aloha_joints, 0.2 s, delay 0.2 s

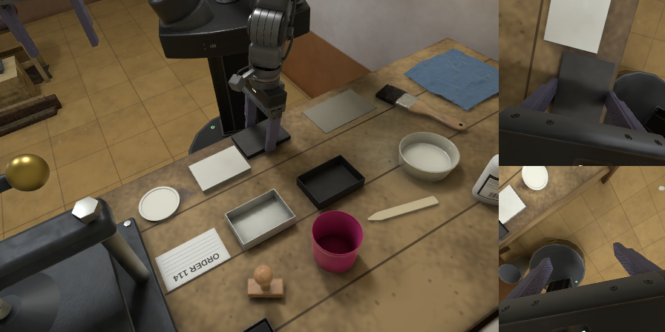R joints -73 10 -92 97 -9 77 -16, 430 -366 280, 0 0 -100, 0 -100 0, 110. L joints -24 45 -7 100 -11 35 -42, 516 -5 16, 6 -16 -99, -94 -35 0, 84. Torso joints 536. Camera 1120 -68 601, -66 3 -75, 16 98 -10
[-0.422, 0.790, -0.119, 1.754, -0.199, 0.616, -0.724, 0.76, -1.279, 0.175, -1.604, 1.693, -0.161, 1.346, -0.287, 1.00, 0.536]

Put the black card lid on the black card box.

[-0.422, 0.740, -0.111, 1.731, -0.196, 0.688, -0.733, 0.74, -1.279, 0.175, -1.603, 1.693, -0.161, 1.346, -0.287, 1.00, 0.536]
